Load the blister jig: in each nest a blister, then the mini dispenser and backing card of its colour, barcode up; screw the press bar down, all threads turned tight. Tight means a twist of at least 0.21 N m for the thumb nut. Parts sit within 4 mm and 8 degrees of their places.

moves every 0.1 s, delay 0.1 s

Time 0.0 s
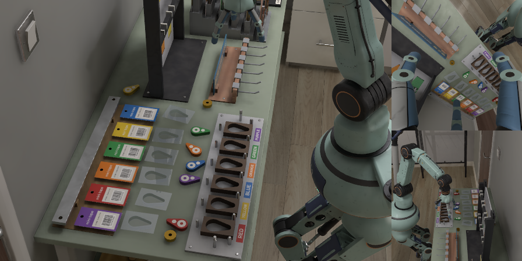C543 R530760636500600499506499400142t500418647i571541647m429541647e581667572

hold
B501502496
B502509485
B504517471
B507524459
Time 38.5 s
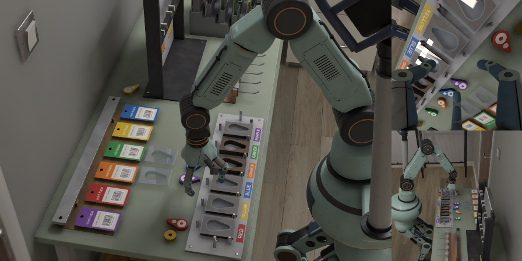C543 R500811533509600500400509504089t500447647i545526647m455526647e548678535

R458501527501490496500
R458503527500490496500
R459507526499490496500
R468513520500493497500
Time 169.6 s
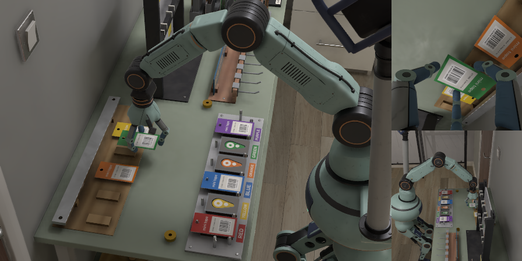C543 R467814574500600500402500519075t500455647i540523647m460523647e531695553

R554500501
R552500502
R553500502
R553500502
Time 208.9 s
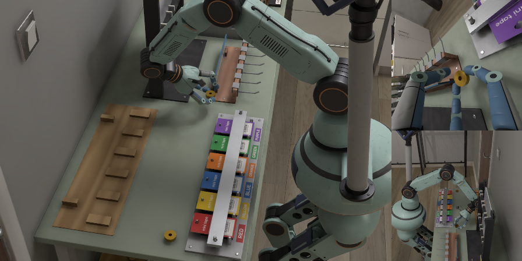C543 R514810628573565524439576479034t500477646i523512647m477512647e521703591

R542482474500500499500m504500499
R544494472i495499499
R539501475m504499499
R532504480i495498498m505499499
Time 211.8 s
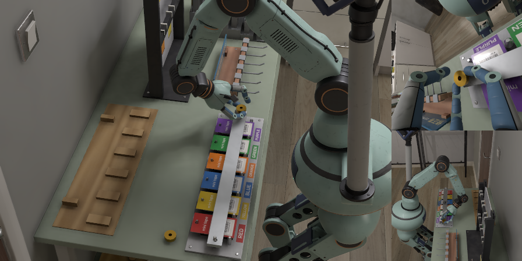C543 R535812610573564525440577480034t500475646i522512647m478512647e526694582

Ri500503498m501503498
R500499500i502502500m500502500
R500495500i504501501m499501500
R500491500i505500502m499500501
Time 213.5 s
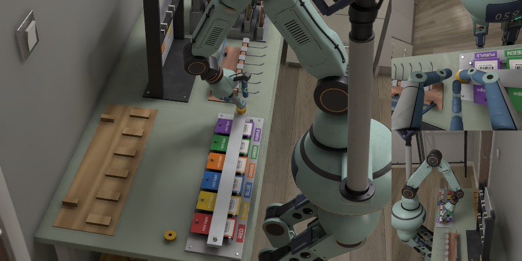C543 R535807610554582519448550431017t500480643i512507642m487508642e541680581

R501502501476461515500
R501502500480462515500
R502501500483462515500
R502501501488465515500
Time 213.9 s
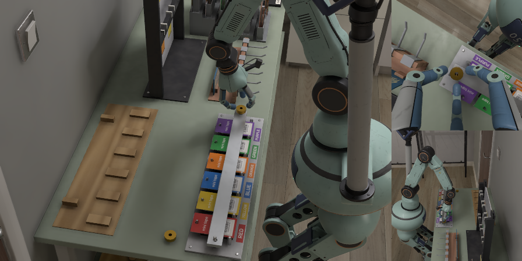C543 R535808610527596509490512401041t500472647i524514647m476514647e554672581

R502502501491469514500
R501502501493472513500
R500504501496480509500
R501506500498491504500
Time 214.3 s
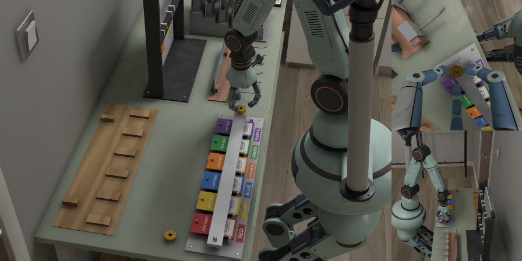C543 R535809610503600501535500406041t500472647i524514647m475514647e562669581

hold
R500502500500499500500
hold
hold
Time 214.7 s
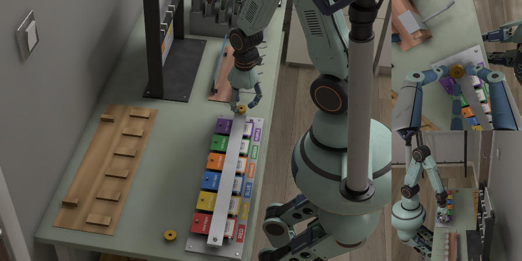C543 R535810610500600499543500410041t500472647i524514647m475514647e561669582

hold
R500505499
R500510499
R500511500
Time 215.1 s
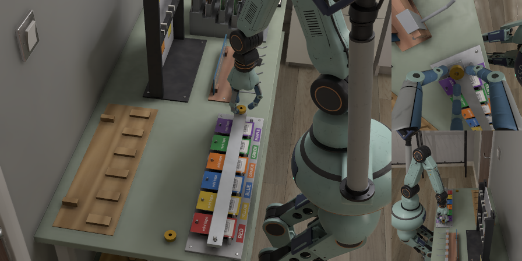C543 R535812610500600499543499410041t500472647i524514647m475514647e560670583

R500509500
R500506500
R500502500
hold
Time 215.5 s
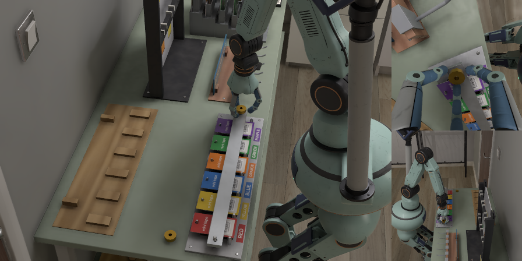C543 R535815610500600499543499410041t500472647i524514647m475514647e557672585

hold
Rt500505500i496497500m504497500
hold
Rt500505500i495497500m504497500
Rt500505500i495497500m505498500
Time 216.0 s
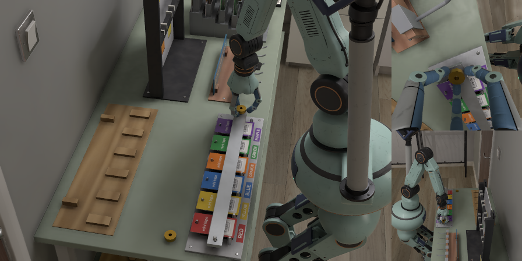C543 R535815610500600499543500410033t500476647i521512647m478512647e557672585

Rt500502499i498499499m502499499
Rt500505498i494497497m505497498
R500500500500501500500t500506497i492495496m507496496
R500500500500503500500t500507498m508496497
R500500500500507500500i492495497m507496497
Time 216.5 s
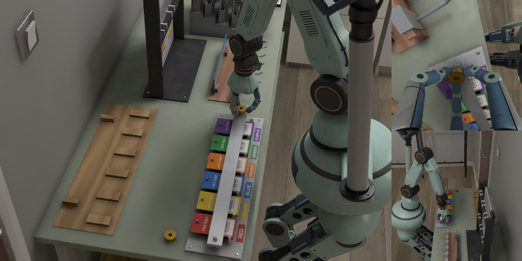C543 R535815610500600499542500409029t500478646i519511646m481511646e557672585

R500501500500517500500t500506498
R500501499500529500500
R500501499500541500500
R500501500499550500500t500507497i491495496m507495497
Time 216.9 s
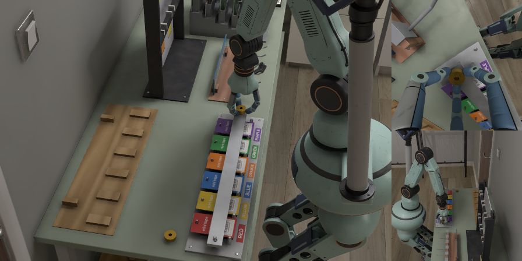C543 R535815610500600500519500402028t500478647i519511646m481511646e557672585

R500501500499554500500t500508496i490494495m508495496
R500501500500554500500t500509496i489494495m510494496
R500501499500553499500
R500501500499552500500
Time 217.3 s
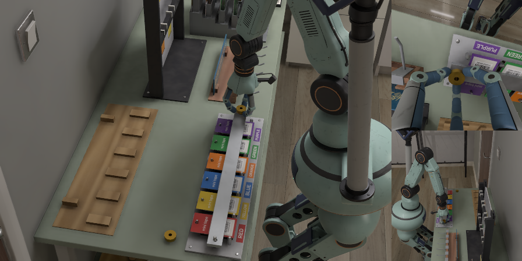C543 R535815610500600500437500422028t500478646i519511646m481510646e557672585

R500501500499554500500
R500500500500554500500
R500500500500553500500
R500501500500553500500
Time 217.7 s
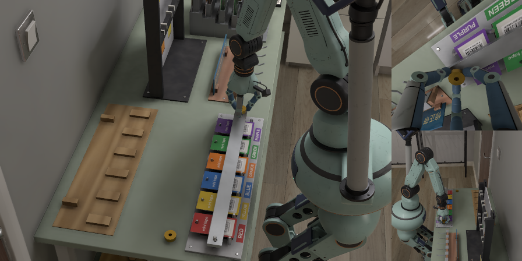C543 R535815610500600500401500490028t500478646i518511646m481510646e557672585

R500501500499553500500
R500500500499552500500
R500500500500553500500
R500500499500553500500
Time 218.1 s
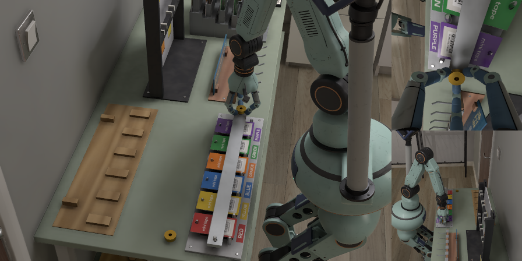C543 R535816610500600499417500556028t500478646i518511646m481510646e557672586

R500500499499553500500i490492495
R500501500499553500500
R500500500500554500500
R500500499500553500500
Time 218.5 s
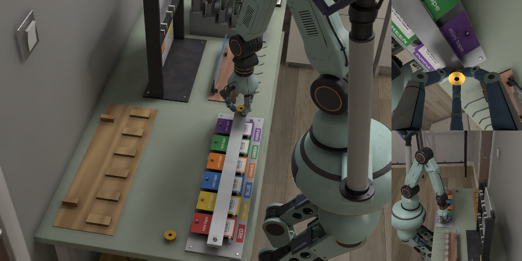C543 R535816610500600499492501600027t500478646i519511646m481511646e557672586

R500500499500552500500
R500500500499553500500
R500500500499554500500
R500500500500553500500
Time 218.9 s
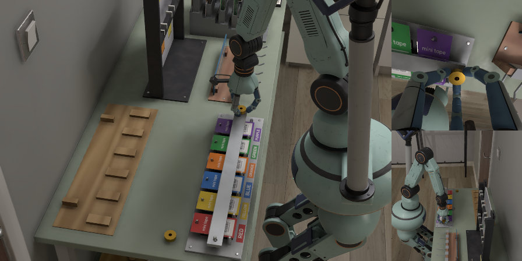C543 R535816610500600499558501582027t500479646i519511646m481511646e557672586

R499500499500552500500
R499500499500552500500
R500500500500552500500
R500500500500554500500
